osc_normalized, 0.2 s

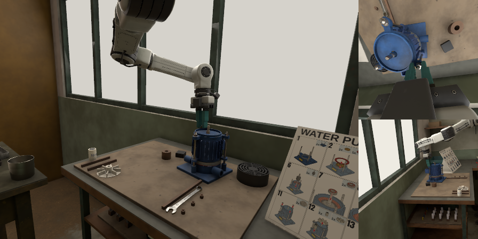R 692 191 187, -6 -15 -99, -21 97 -14, 18. Base. Camera 114 -444 378, 57 80 -20, 82 -58 4

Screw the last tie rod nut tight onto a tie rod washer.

[0.001, 0.001, -0.003, 0.031, 0.094, 0.604, 0.61, 0.000, 0.000, 0.000]
